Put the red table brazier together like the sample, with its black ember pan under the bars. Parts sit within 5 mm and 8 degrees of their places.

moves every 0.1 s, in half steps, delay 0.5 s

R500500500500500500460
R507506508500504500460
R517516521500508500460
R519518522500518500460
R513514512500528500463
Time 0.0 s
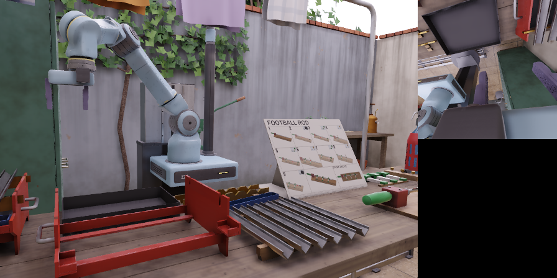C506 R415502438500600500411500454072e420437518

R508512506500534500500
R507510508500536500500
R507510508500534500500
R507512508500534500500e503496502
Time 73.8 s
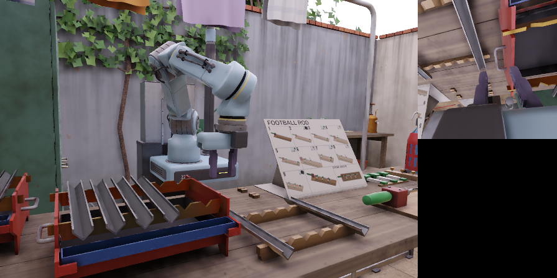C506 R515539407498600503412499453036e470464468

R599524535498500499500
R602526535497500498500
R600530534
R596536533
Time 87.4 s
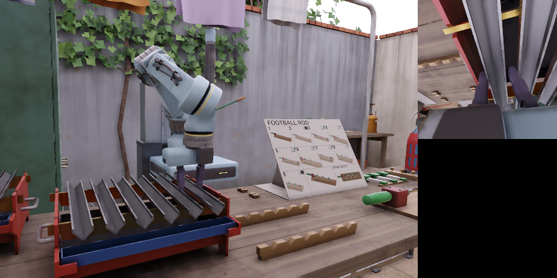C506 R494546403498600505412501452033e458468468

R500408500500500500539
R500412500
R500436500
R500474500
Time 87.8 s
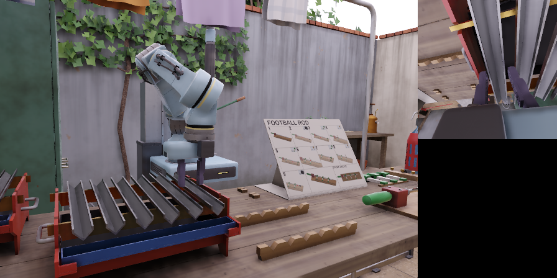C506 R495541403497600505412500452033e459465469

R500494500
hold
hold
hold
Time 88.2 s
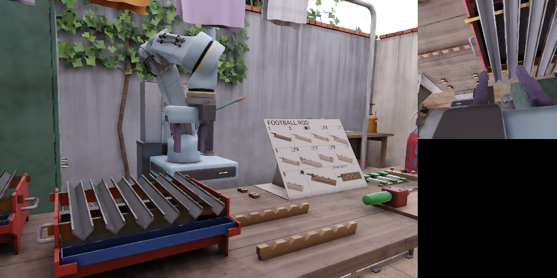C506 R495522403497600504412499452052e461458473

hold
hold
hold
hold
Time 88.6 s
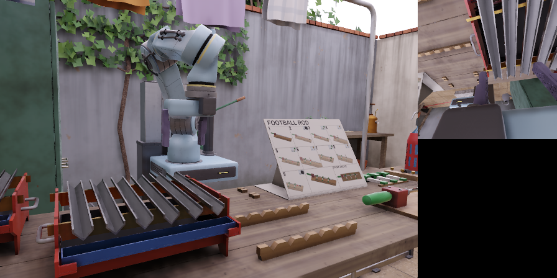C506 R495520403497600505412499452072e462457474

hold
hold
hold
hold
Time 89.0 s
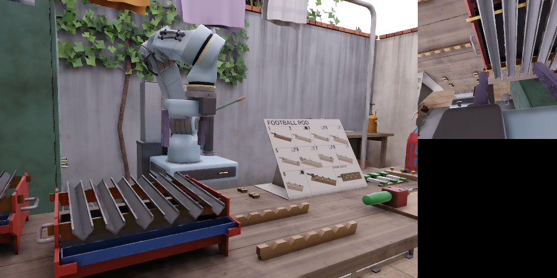C506 R495520403497600505412499452072e461457474

hold
hold
hold
hold
